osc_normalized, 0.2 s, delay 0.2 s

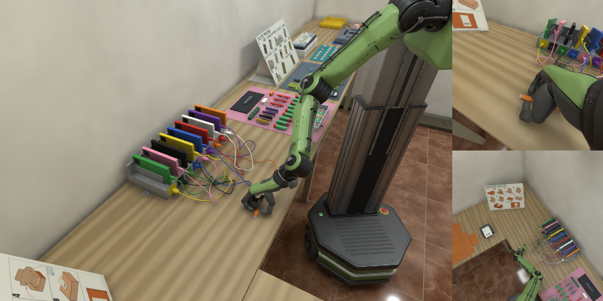R 329 -628 2, 36 -15 -92, -38 -93 0, 13, tips 17 27 106, 17 67 108, 6 43 74, -10 41 66. Base. Camera 955 -742 789, -78 2 -63, 5 100 -2

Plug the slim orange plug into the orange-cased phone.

[0.001, -0.001, -0.025, 0.011, 0.014, 0.008, 0.73, 0.000, 0.000, 0.000, 0.000, 0.000, 0.000, 0.000, 0.000, 0.000, 0.000, 0.000, 0.000, 0.000, 0.000, 0.000]
